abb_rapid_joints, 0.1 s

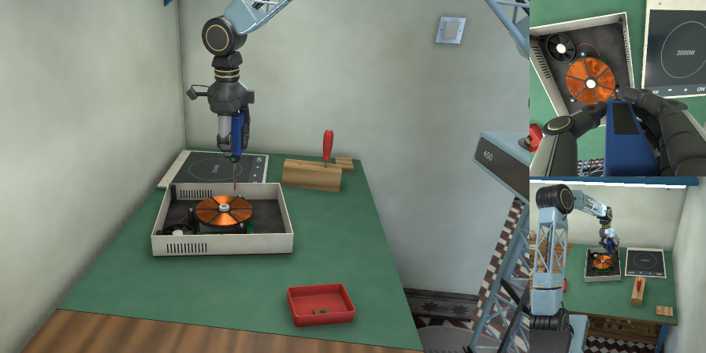R joints -2 43 -19 88 9 51 79, 783 -171 210, -3 -10 -99, -11 -99 10, 36, tips 0 -28 175, 30 14 173, 0 31 178, -30 29 178. Torso joints 562. Base. Camera 685 741 557, 0 -90 -43, -100 -2 4
MoveAbsJ [-1.7,43.0,-19.1,88.2,8.7,51.3,78.6], vmax, fine, tool0;
g_MoveTo 35.8;
Set_thumb [0.0,-28.1,175.4];
Set_index [30.3,13.7,173.5];
Set_middle [0.0,31.0,178.0];
Set_ring [-30.3,29.5,177.8];
Set_torso [562.0];
Set_base [0.0,0.0,0.0];

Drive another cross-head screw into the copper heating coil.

MoveAbsJ [-3.5,45.8,-19.4,82.2,9.5,55.0,82.7], vmax, fine, tool0;
g_MoveTo 20.6;
Set_thumb [0.0,-2.3,164.9];
Set_index [30.3,12.6,173.3];
Set_middle [0.0,9.5,171.2];
Set_ring [-30.3,10.5,171.7];
Set_base [0.1,0.0,0.0];
